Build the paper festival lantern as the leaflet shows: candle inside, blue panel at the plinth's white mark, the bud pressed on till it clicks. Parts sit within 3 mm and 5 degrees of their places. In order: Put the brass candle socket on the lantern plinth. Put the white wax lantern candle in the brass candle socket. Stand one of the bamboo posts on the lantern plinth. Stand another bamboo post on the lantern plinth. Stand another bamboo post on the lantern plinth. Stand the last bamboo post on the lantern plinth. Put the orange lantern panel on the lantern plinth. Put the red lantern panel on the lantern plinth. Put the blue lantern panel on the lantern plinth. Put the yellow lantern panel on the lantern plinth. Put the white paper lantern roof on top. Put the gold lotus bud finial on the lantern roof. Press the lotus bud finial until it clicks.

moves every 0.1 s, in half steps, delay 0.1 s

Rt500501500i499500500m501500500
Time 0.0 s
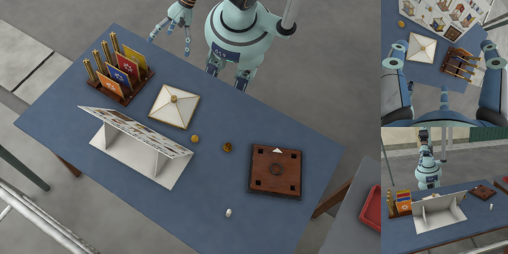C563 R479754468459583462420487559142t500418647i571541647m429541647e565664542

R504496496t500512500i490494500m510494500
R512490487500498500500
R524500473504492501500t500510499i491495499m509495499
R536522460508486500500t500506499i491495499m509495499
R537534456511480499500t500505500i490494500m510494500
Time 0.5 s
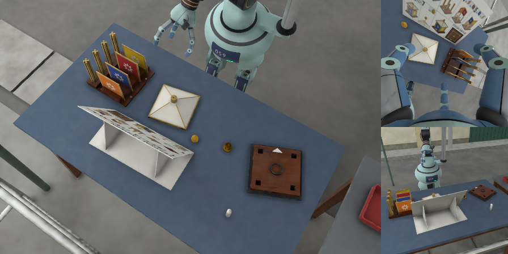C563 R484755462461584462417485554118t500433646i557533647m443533647e562663543

R532532462513476498500t500505500i490494500m510494500
R528530466513474498500t500506500i489494500m511494500
R527530470513472498500t500508500i490494500m510494500
R527530470513472498500t500509500i490494500m510494500
R525530472511474497500t500509500i490494500m510494500
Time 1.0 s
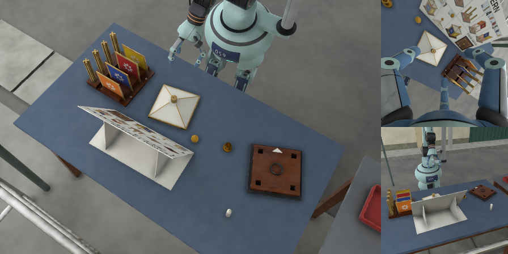C563 R492764453471589465406481530086t500443647i542524647m458524647e553662536

R524530470510472498500t500509500i490494500m510494500
R525530469508472500500t500508500i490494500m510494500
R527530470508472500500t500512500i489494500m510494500
R525532472507470501500t500512500i495498500m505498500
R525532472506470503500t500512500i496498500m504498500
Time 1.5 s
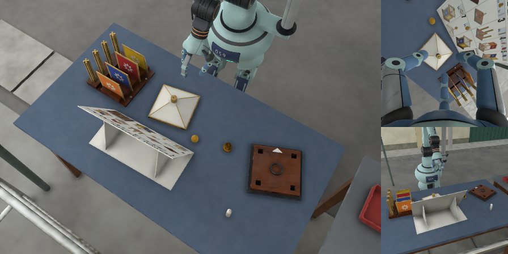C563 R499772446479592467402480505056t500458647i528516647m472516647e548663529

R527532470504472504500t500508500i499499500m501500500
R527534470503472503500t500503499i493496498m507496498
R527532470502472504500t500505500i499499500m501499500
R525532472500472506500t500505499i495497498m505497498
R527534470503470506500t500510497i489494496m510494496
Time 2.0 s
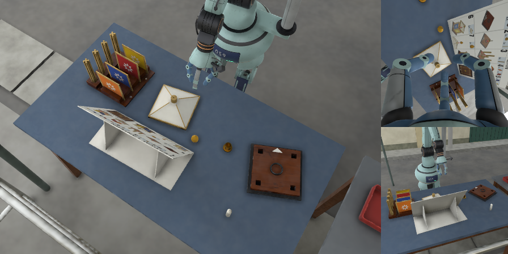C563 R507782437485592465406475476040t500470646i523513646m477514646e543664518

R527534470503470506500t500501500i499499500m502499500
R527534470502470504500i505503502m495503502
R525534472502472504500t500496502
R525534472503472503500
R525532472501470501500
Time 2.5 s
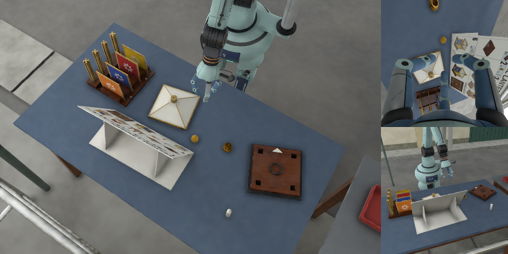C563 R513790430489593464416472453040t500471646i524514646m476514646e540667509

R525532472503470500500
R523532472504472498500
R523532472506472497500
R524532470504470496500
R524530473503470494500
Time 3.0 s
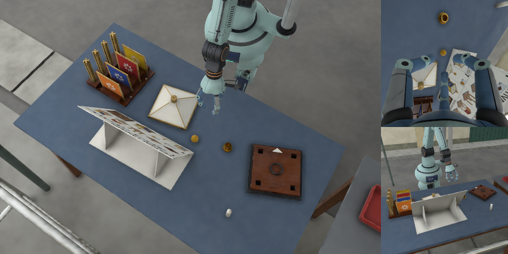C563 R520799423500594467432476431042t500471646i524514646m475515646e537672497

R523532475503472494500
R520532475503472494500
R520532475504472493500
R521532473504470493500
R521536473501470493500
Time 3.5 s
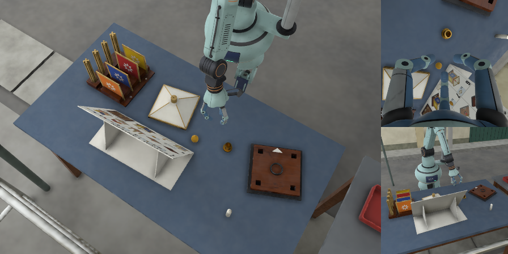C563 R527809415515595473455482413042t500471646i524514646m475515646e533680483

R523540472498472493500
R527546470498476496500
R527552470498480496500
R521550476497488497500
R512544484499496499500
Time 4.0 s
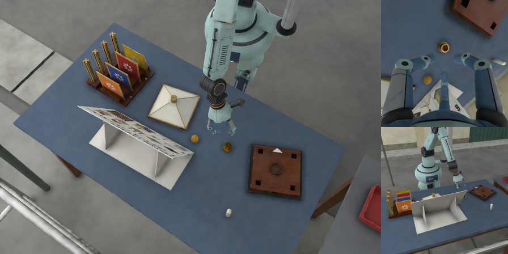C563 R534822408524594476473483405042t500471646i524514646m475515646e531691471

R505534494
R501522499
R500510500
hold
R500500500
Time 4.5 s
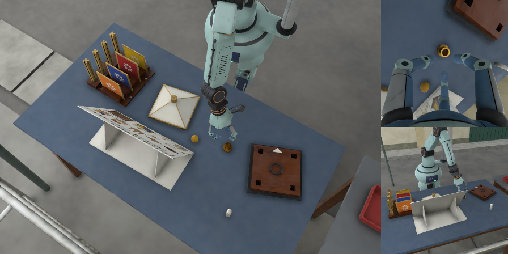C563 R535828407524594476473483405042t500471646i524514646m475515646e531695467

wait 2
R503510497
R504522493
R507536490
R509546487
R509548487
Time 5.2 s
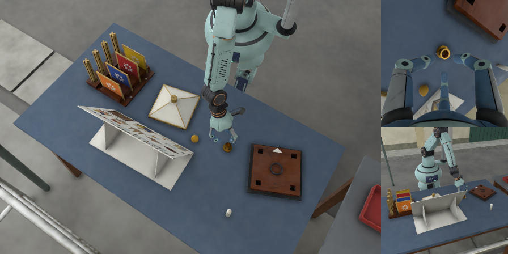C563 R536834406525594477473483405042t500471646i524514646m475515646e530700463

R508542488
R507532490
R507526493
R504518496
R503510497
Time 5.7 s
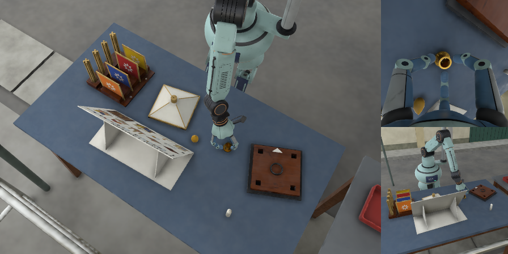C563 R538843403524594477473483405042t500471646i524514646m475515646e531707458

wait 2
R500500500
hold
Rt500506501i496498501m504498501
hold
Rt500507500i496498501m504498501
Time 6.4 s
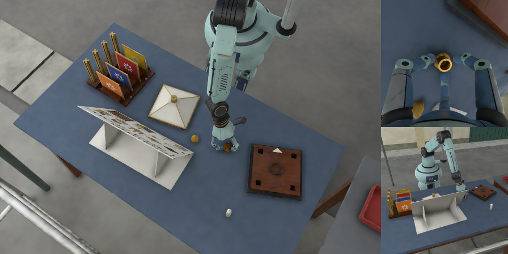C563 R538844403524594476473483405037t500474647i523513647m477514647e531708457

Rt500506499i495497500m505497500
Ri495497499m505497499
Rt500503499i494497499m505497499
Rt500504499i494496498m506496499
Rt500505499
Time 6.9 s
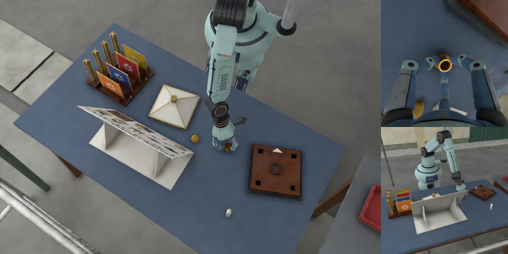C563 R538844403524594476473483405026t500480647i518511648m482511648e531708458

Rt500506499i493495498m506496499
Rt500507498i493495497m507495497
Rt500508497i492494496m508494496
Rt500508496
hold
R500498500
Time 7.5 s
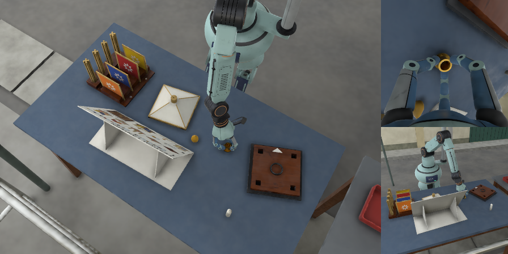C563 R538844403524594476473483405025t500481647i518510648m482510648e531708458

R504480498
R511462494
R536450481500502500500
R561446469500506500500
R577450456500508500500
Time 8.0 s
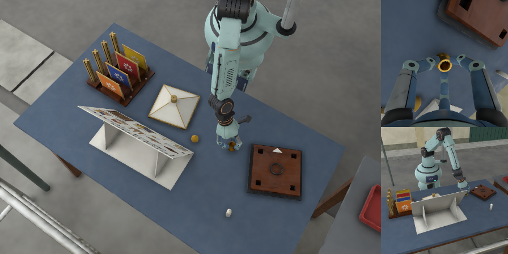C563 R546834399524594476471483406025t500481647i518510648m482510648e536701461

R583458453500510500500
R585464453500510500500
R585468453501510499500
R588472450501510499500
R587476452499510499500
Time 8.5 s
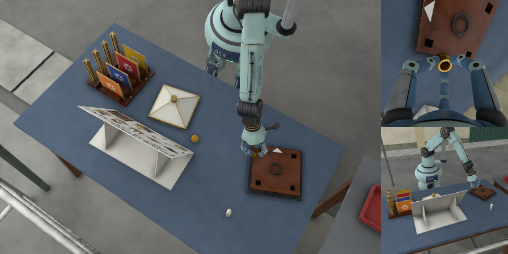C563 R567825387522594475463484408025t500481647i518510648m482510648e548700460

R581484455499508499500
R572496459500508500500
R554512470
R534524483499502499500
R517524491
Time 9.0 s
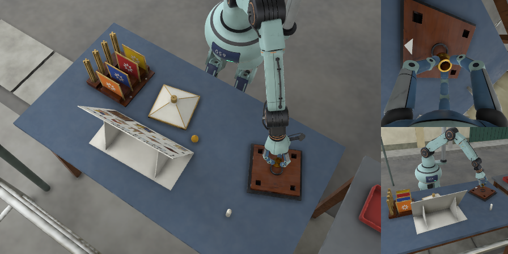C563 R587826376520594473458484411025t500481647i518510647m482510648e560707456

R504518496
R500508500
R499502501
hold
hold
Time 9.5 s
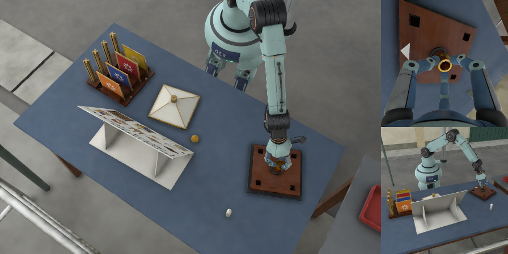C563 R587828376521594473457483411025t500481647i518510647m482510648e560708455

hold
R500506500501500501500
R501512499503500503500
R500516497503500503500
R500518497504500504500
R500518500
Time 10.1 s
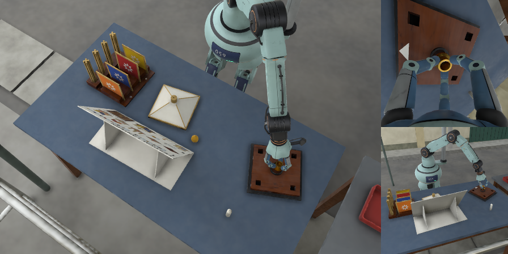C563 R587831376519595475458484411025t500481647i518510647m482510648e561710454

R501514499503500503500
R501510499
R500506500501500501500
hold
hold
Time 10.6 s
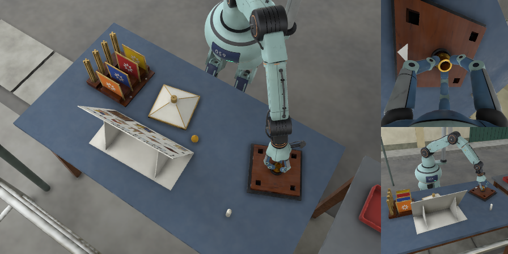C563 R587834375517596477458486410025t500481647i518510647m482510648e562714452

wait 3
R500500500
R501502499
R501506499
R501508501
R500510500
R500510500
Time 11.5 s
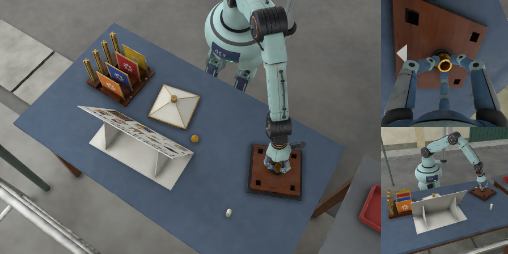C563 R587836375517596477458486410025t500481647i518510647m482510648e562715451

R500508500
hold
hold
Rt500501500i497499499m503499499
Rt500501500i499499500m501499500
Rt500499500i501500500m499500500
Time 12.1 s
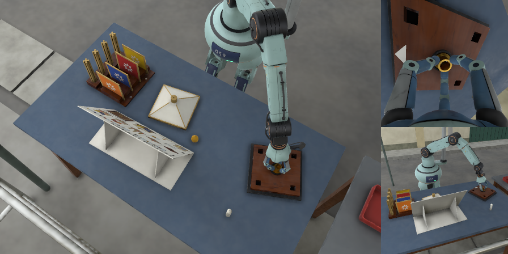C563 R587837375517596477458486410027t500479647i519510648m482511648e562716451

Rt500498500i502501500m498501500
Rt500496499i504502499m496502499
Rt500494499i504503499m494503499
Rt500496499i503502499m496502499
Rt500499500i501501500m499501500
Rm501500500
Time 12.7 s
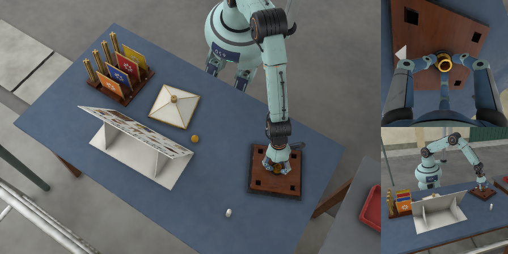C563 R587837375517596477458486410037t500474647i523513647m477513647e562716451

Ri499500500
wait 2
R500480500
R500458500
R499444501496500502500
R500440503493500502500
R501452501489502503500
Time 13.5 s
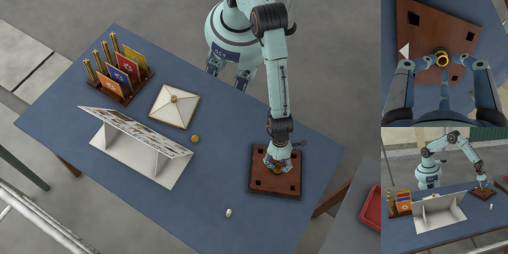C563 R587827375516595475458484411036t500474647i523513647m477513647e562708455

R500472500486502504500
R500486500487500502500
R500492500492500500500
hold
hold
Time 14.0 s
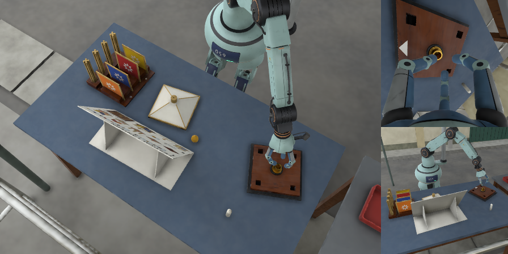C563 R587821375515593465458474413036t500474647i523513647m477513647e562703459

hold
B501502502
B503508509
B507516518
B510523526
B513528532
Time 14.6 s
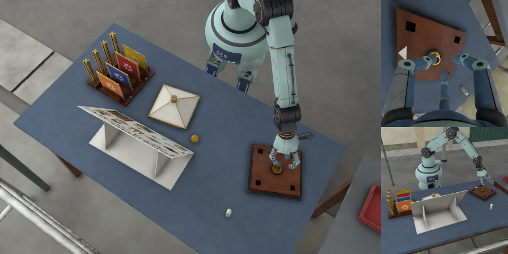C563 R593821374516593466460474412036t500474647i523513647m477513647e566703456

B514531534
B513531534
B512528532
B510524528
B508517520
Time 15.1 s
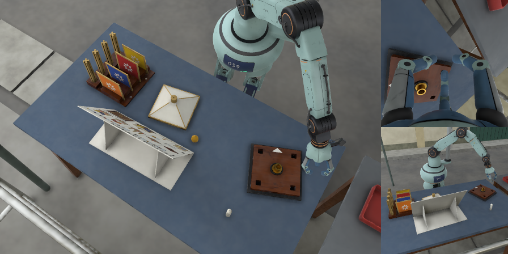C563 R624821367520593468471474408036t500474647i523513647m477513647e586703445

B504509511
hold
hold
hold
hold
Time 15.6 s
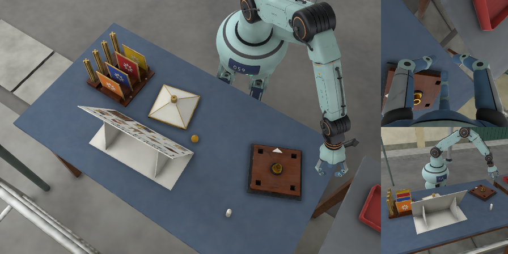C563 R633821366521593469475474407036t500474647i523513647m477513647e593703443

hold
hold
hold
R492476499
R478454494498500501500
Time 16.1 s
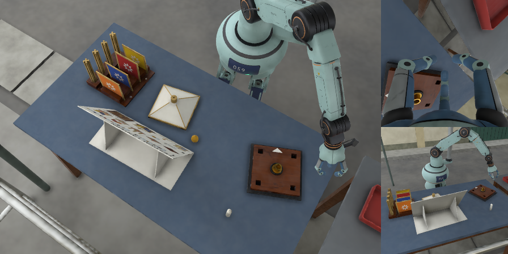C563 R633821366521593469475474407036t500474647i523513647m477513647e592702443

R442448483496502505500
R408454474492504509500
R387466467484504509500
R381482465478504511500
R378494464480506513500
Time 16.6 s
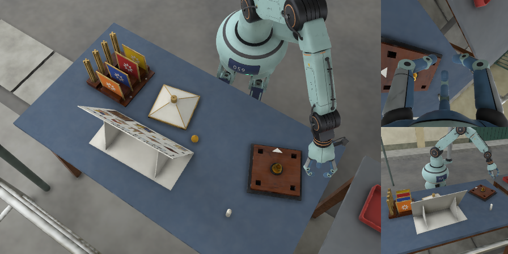C563 R611809359515590460475464410036t500474647i523513647m478513647e581694447

R378500464481506512500
R379506463488504511500
R379508463497504512500
R375510461505504514500
R377510463512504513500
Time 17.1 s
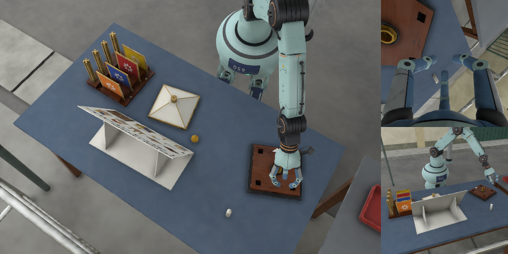C563 R578810349503587451476453415036t500474647i523513647m478513647e568697443

R378514462515504514500
R381516462512506513500
R388522464508506511500
R401526469504504509500
R428534477
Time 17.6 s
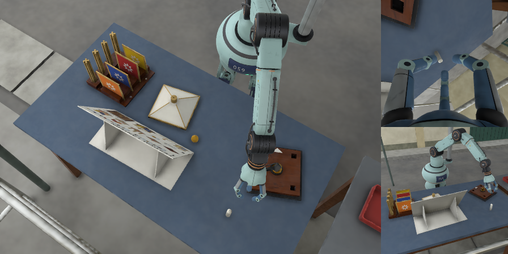C563 R549814340493592460477460411036t500474647i523513647m478513647e559707436

R455538487498500504500
R478534494
R492524499
R500512500
hold
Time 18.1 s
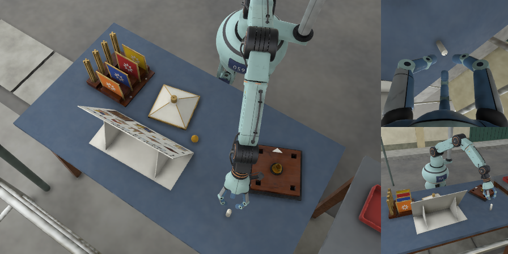C563 R537823336490591460478459411036t500474647i523513647m478513647e554716432

hold
hold
hold
R499514496
R497530490
R495544484
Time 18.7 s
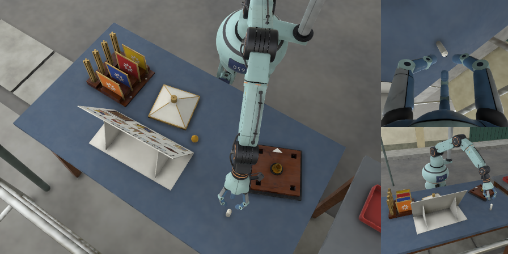C563 R537825336490591460478459411036t500474647i523513647m478513647e554719431

R496550481
R497546482
R496538485500500500500
R497526490
R498516494
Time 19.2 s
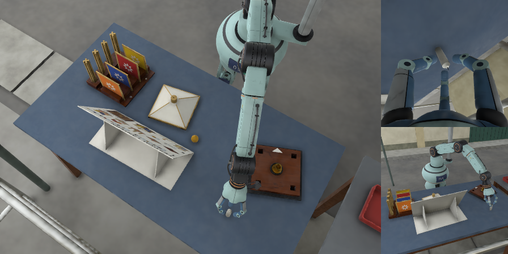C563 R536836331490591461478460411036t500474647i523513647m478513647e553729427

hold
hold
hold
Rt500509500i495497501m505497501
hold
Rt500508500i495497501m505497501
